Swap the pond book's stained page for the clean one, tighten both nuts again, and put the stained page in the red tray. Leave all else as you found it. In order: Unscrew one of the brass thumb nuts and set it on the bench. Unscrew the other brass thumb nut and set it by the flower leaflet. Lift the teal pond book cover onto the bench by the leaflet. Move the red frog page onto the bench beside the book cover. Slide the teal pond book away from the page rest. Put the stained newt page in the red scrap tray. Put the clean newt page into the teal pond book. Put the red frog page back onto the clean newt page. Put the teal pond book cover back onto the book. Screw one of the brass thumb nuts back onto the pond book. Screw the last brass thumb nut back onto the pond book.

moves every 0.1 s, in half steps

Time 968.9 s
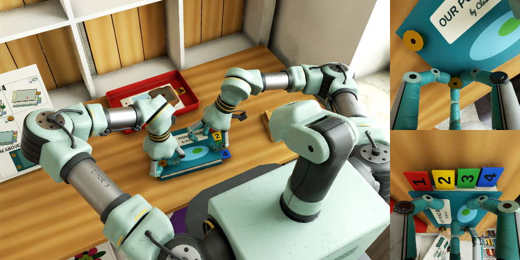C551 R505734430461591487485480403045t500469633i527515633m474515633e598684444 L475735407500600501600500507021t500519631i516491631m484491631e426647366

L502496499500638500500
L502498499500638500500
L502498499500636500500
L501496497501636502500
L501496497501638502500
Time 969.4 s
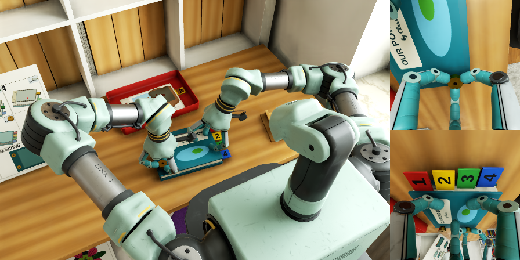C551 R505734430461591487485480403045t500469633i527515633m474515633e598684444 L475735408500600500558500418021t500519631i516491632m484491631e428642367

L501496497500638500500
L501498497498630501500
L501498497500592500500
hold
hold
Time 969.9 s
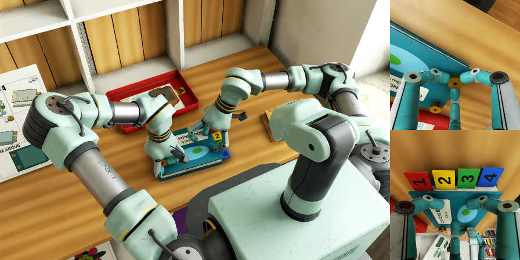C551 R505734430461591487486480403045t500469633i527516633m474515633e598684444 L475735408500600500480500402021t500519631i516491631m484491631e430639368

L499496498500502500500
hold
hold
L501496497500498500500t500495497i492506494m509505495
L501496497500488500500t500498499i497502498m503502498
L501496497500450500500t500501500i501500500m499500500
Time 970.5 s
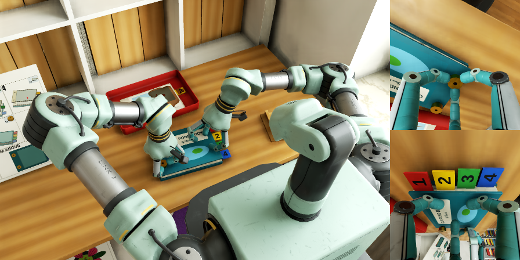C551 R505734430461591487486480403045t500469633i527516633m474515633e598684444 L475735408500600500480500402021t500519631i516491632m484491631e430639368

L499498498500408500500t500502500i502499500m498499500
L499498498500376500500t500503500i502498500m497499500
L500498500500364500500t500504500i503497500m497498500
L502498499502362499500m497499500
L502498499502362499500i502498500m498499500
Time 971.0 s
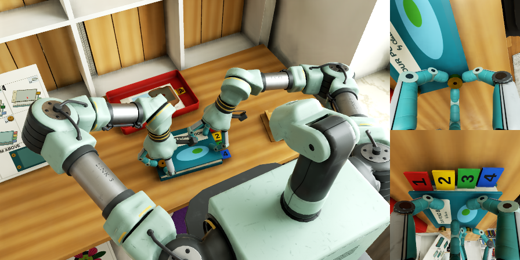C551 R505734430461591487486480403045t500469633i527516633m474515633e598684444 L475735408500600500560500420030t500524632i520488632m480488632e428642367

L501498497502362499500i502499500m498499500e493518498
L499498498500362500500t500501501m499499501
L499498498500362500500
L501500497500364500500m499500501
L501500497500364500500
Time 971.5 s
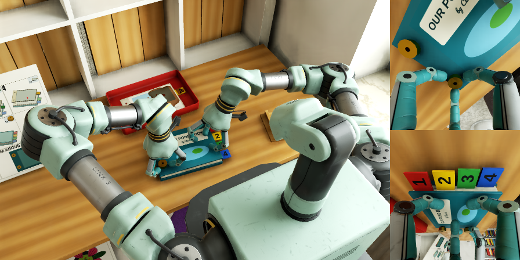C551 R505734430461591487486480403045t500469633i527516633m474515633e598684444 L475735407500600500599500511034t500525632i521487632m478487633e426646366

L502498499502364499500
L500498500502362499500
L500496500502362499500
L501498497500362500500
L501498497500362500500
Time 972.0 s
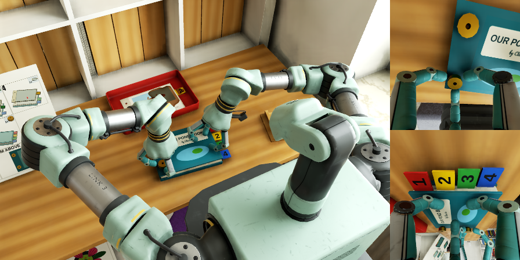C551 R505734430461591487485480403045t500469633i527516633m474515633e598684444 L475735408500600501551500586034t500525633i521487632m478488633e424653365

L501500497500362500500
L500498500500362500500
L502498499499362498500
L502498499500362500500
L502498499502364499500e497530497
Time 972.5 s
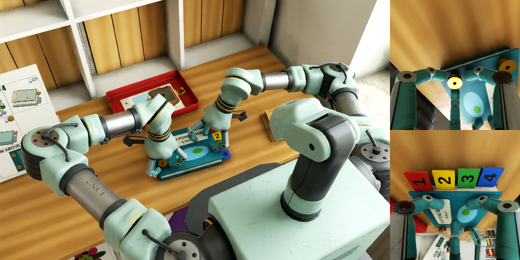C551 R505734430461591487485480403045t500469633i527516633m474515633e598684444 L475735407500600500443500582034t500525633i522487632m478488633e422660364

L500498500500364500500
L499498498502364499500
L501498497500362500500
L501498497500362500500
L502498499500362500500
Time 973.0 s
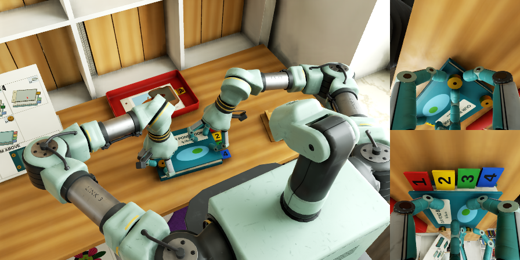C551 R505734430461591487485480403045t500469633i527516633m474515633e598684444 L475735407500600500400500493034t500525633i522487632m478488633e422667363

L500498500500362500500
L500498500500370500500
L502498499500408500500
L501498497
hold
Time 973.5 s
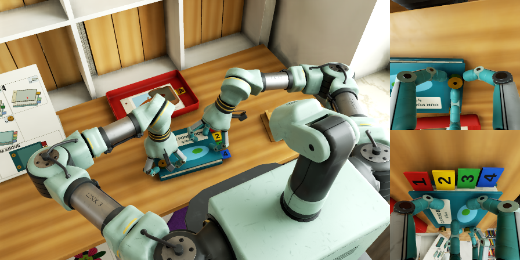C551 R505734430461591487485480403045t500469633i527516633m474515633e598684444 L475735408500600500437500422034t500525633i522487632m478488633e422675362

L499498498502498499500
hold
hold
L502498499500502500500t500495500i497502501m504502500
L502498499500504500500m505502500
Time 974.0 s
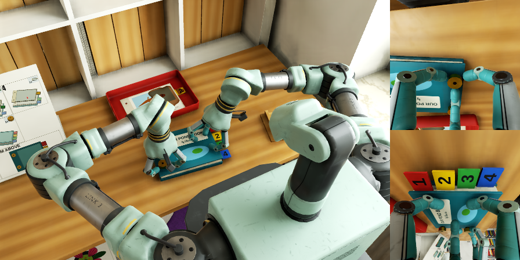C551 R505734430461591487485480403045t500469633i527516633m474515633e598684444 L475735407500600501438501422033t500524633i521488632m478488633e422675362

L502498499500506500500t500495500i496502500m505502500
L501498497500514500500t500501500i499501500m501500500
L501498497500550500500t500496497i492505495m507505495
L501498497500592500500t500487491i481511485m518511485
L500498500500624500500t500483489i478513482m522513482
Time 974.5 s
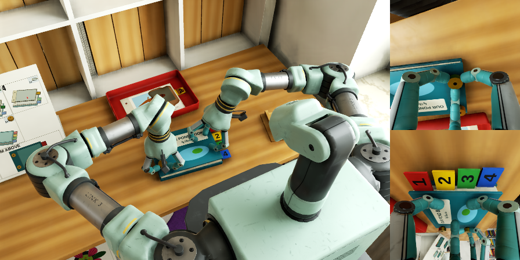C551 R505734430461591487485480403045t500469633i527516633m474515633e598684444 L475735407500600500420500440022t500519631i516490631m483491631e422673362

L500496500501634502500t500486491i482511485m520510485
L500494500501638502500t500486492i482511486m520510485
L500494500501638502500i481511485e503452507
L501494497500638500500t500486491
L501496497500636500500t500488492i483510487m517510487
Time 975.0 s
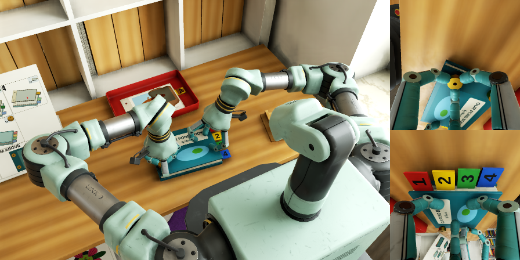C551 R505734430461591487485480403045t500469633i527516633m474515633e598684444 L475735408500600500407500538020t500518631i516491631m485491631e422664363

L501496497500638500500t500490493i485509489m515509489
L500496500500638500500t500491495i487508491m514508491
L500496500500638500500t500492495i488507492m513507492
L500496500501638502500m512506492
L502496499501638502500t500493496i489506493
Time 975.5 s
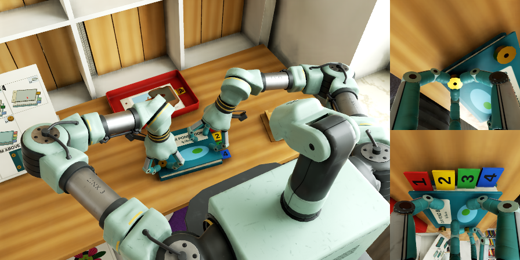C551 R505734430461591487485480403045t500469633i527516633m474515633e598684444 L475735407500600500475500597020t500519631i516491631m484491631e423656364

L502496499501638502500m511506493
L500496500500636500500i490506493m510506493
L500496500500636500500t500494496
L500496500500638500500i490505494m510505494
L502496499501638502500i491505494m510505494
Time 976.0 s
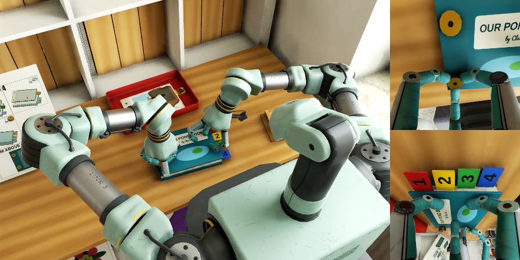C551 R505734430461591487485480403045t500469633i527516633m474515633e598684444 L475735407500600500577500564021t500519631i516491631m484491632e425650366

L502496499501638502500
L501496497500638500500
L502496499498638501500
L501496497498638501500i490506493m511506493
Rt500498502 L502496499501638502500
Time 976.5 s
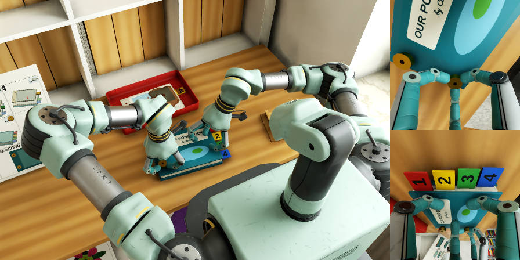C551 R505734430461591487485480403045t500469633i527516633m474515633e598684444 L475735407500600500597500476021t500519631i516491631m484491632e427645367

L502496499500638500500
Ri506500503 L501496497500638500500
Rt500498501i506500502 L501496497500638500500
L501496497500636500500
L501496497500630500500e513480506
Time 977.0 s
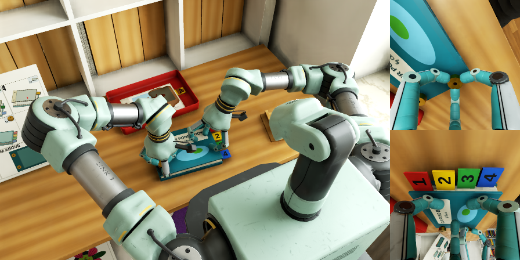C551 R505734430461591487485481403045t500469633i527516633m474515633e598684444 L475735407500600501518501402021t500519631i516491631m484491632e429640368

L501496497500592500500
hold
hold
hold
hold
Lt500496498i494503497m506503497
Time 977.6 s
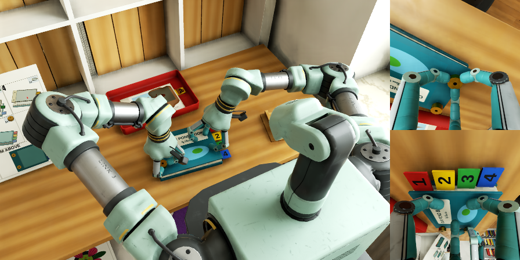C551 R505734430461591487485481403045t500469633i527515632m474515633e598684444 L475735407500600500478500402021t500519631i516491631m484491632e430638368

L500496500500490500500t500500499i499500500m501500500
L500496500500454500500t500502500i501499500m499499500
L500498500500410500500t500503500i502499500m498499500
L501498497500380500500t500504499i503498499m497499499
L501498497500370500500t500503500i503498500m496499500
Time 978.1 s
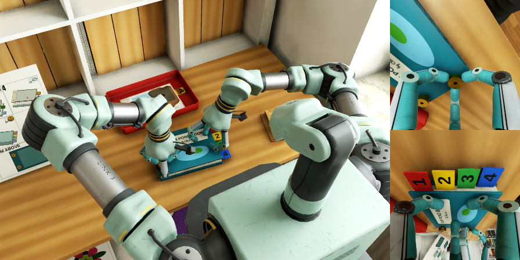C551 R505734430461591488485481403045t500469633i527515632m474515633e598684444 L475735408500600500529500404028t500523631i519489632m481489632e430640368

L501498497500368500500
Ri506500503 L499500498500368500500t500501501m498499501
L500498500500368500500t500501501i502499501
L499498498500368500500m499499501
L502498499502368499500m499499500
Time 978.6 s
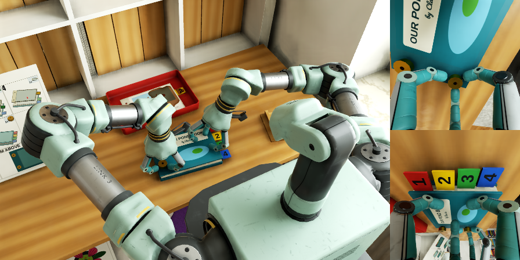C551 R505734430461591487485481403045t500469633i527515632m474515633e598684444 L475735408500600500593500463033t500525632i521488632m479488633e427644367

L501498497502368499500
L501500497500368500500e493522498
L502498499500368500500
L500498500500368500500
L502498499502368499500
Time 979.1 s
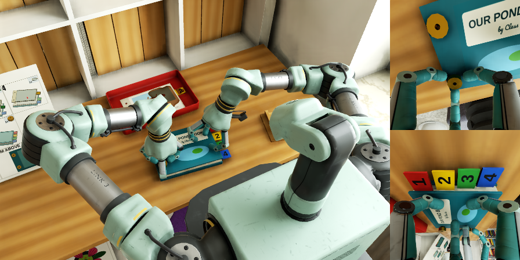C551 R505734430461591487485480403045t500469633i527515633m474515633e598684444 L475735408500600500575500566034t500525632i522487633m478488633e425649366

L499498498500368500500
L501498497500368500500
Ri505501503 L502498499500368500500
L502498499500368500500
L501498497502368499500
